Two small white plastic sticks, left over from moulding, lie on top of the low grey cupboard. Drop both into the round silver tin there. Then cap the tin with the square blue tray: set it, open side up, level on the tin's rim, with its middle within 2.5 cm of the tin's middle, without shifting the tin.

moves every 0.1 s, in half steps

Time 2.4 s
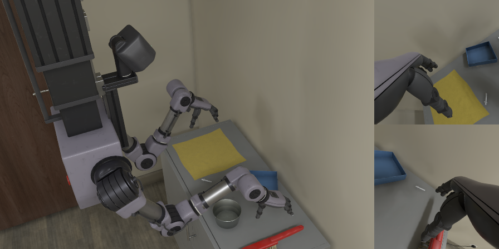C539 R559829521500600500593500537096t515488623i526605624m505606625r484606622l460602603e462803494 L497792619500600500407500463096t515512623i526395624m505394625r484394622l460398603e432803579

hold
Rm500498500
Rm500481499r501490501l500498501
Rm500456485r504458494l505476507
Rm500445462r505437467l511447495
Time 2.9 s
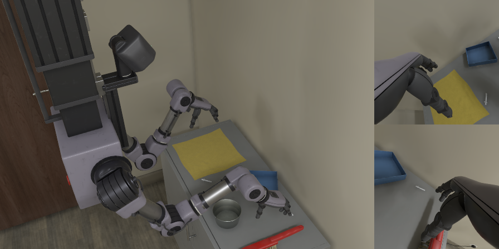C539 R559829521500600500593500537086t515488623i526605624m505572617r487576620l464587609e462803494 L497792619500600500407500463096t515512623i526395624m505394625r484394622l460398603e432803579

Ri500499500m500459456r503450447l512440467
Rm500483469r501479458l507462454
Rr500496480l501490466
Ri500501500m500499494r500499493l499502485
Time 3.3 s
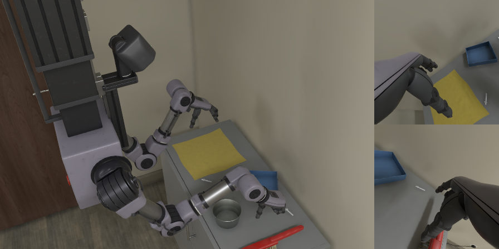C539 R559829521500600500593500537071t515488623i526604625m505544578r489539571l473537564e462803494 L497792619500600500407500463096t515512623i526395624m505394625r484394622l460398603e432803579

Rm500500496r500500495l500501494
Rr500501496 B498504504
B494513513
Rl500500499 B488526525
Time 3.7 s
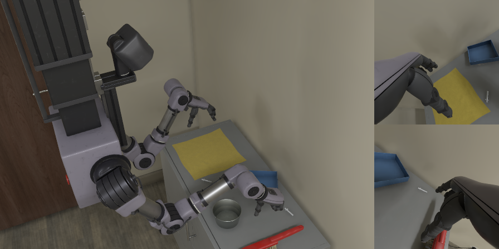C539 R556829526500600500592500539072t515488623i526605625m505544575r489540566l473537560e460803496 L492792623500600500408500461096t515512623i526395624m505394625r484394622l460398603e430803581

B482538538
B478547547
B474553554
B472556557
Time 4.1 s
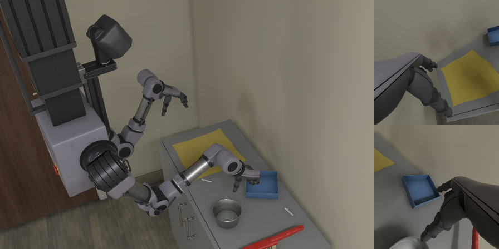C539 R535829563500600500586500552072t515488623i526605625m505544575r489540566l473537560e446803517 L458792650500600500414500448096t515512623i526395624m505394625r484394622l460398603e405803597

B472555556
B474551552
B477546547
B482537538
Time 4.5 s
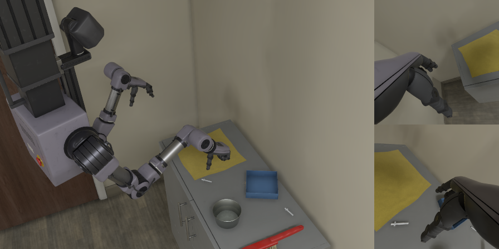C539 R508829597500600500577500564072t515488623i526605625m505544575r489540566l473537560e426803540 L419792672500600500423500436096t515512623i526395624m505394625r484394622l460398603e373803612

B489524525
B495511511
hold
hold
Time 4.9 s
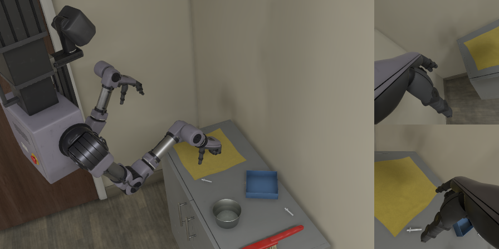C539 R502829603500600500575500566072t515488623i526605625m505544575r489540566l473537560e419803545 L411792675500600500425500434096t515512623i526395624m505394625r484394622l460398603e363803616

hold
hold
hold
hold
